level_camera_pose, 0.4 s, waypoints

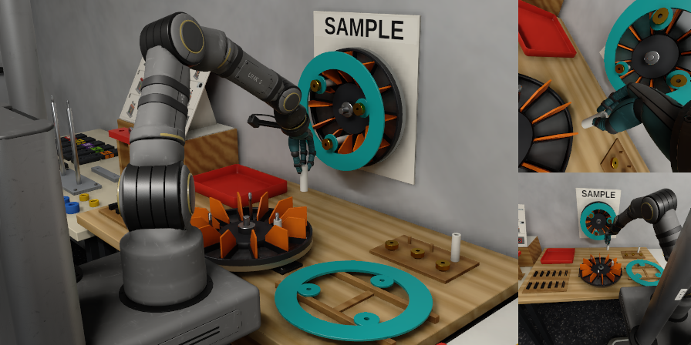R 78 449 1380, 0 100 0, 50 0 86, 10, tips 13 29 104, 17 51 105, 3 52 105. Base. Camera 1430, -1 31 95, 100 4 0
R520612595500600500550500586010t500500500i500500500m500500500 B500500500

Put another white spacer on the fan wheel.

R494613605500600500545500589000t499504499i500499500m500498499
